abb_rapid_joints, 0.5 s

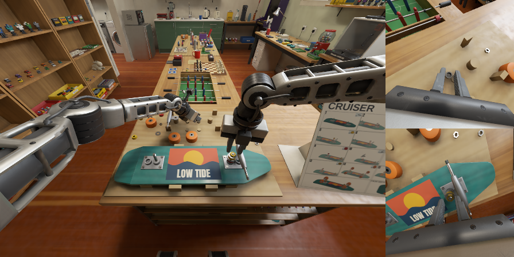R joints 107 40 -113 119 -84 74 88, 371 -138 123, 0 0 -100, -22 -98 0, 25. L joints 77 10 -100 52 -87 30 -8, 643 -24 31, 45 -50 -74, -74 -67 0, 21. Torso joints 454. Base. Head 0 45. Camera 121 0 469, 71 0 -71, 0 -100 0
T_ROB_R: MoveAbsJ [106.8,40.3,-112.5,118.9,-84.3,74.1,87.9], vmax, fine, tool0;
T_ROB_R: g_MoveTo 25.5;
T_ROB_L: MoveAbsJ [76.6,9.8,-100.2,51.8,-87.4,30.3,-8.3], vmax, fine, tool0;
T_ROB_L: g_MoveTo 21.4;
Set_torso [453.9];
Set_base [0.0,0.0,0.0];
Set_head [-0.1,45.0];

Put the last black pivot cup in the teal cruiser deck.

T_ROB_R: MoveAbsJ [106.8,40.2,-112.5,118.9,-84.3,74.1,88.0], vmax, fine, tool0;
T_ROB_L: MoveAbsJ [78.0,11.3,-100.3,54.5,-87.7,31.1,-7.2], vmax, fine, tool0;
T_ROB_L: g_MoveTo 0.2;
Set_base [0.2,0.1,0.0];
Set_head [-0.2,44.9];
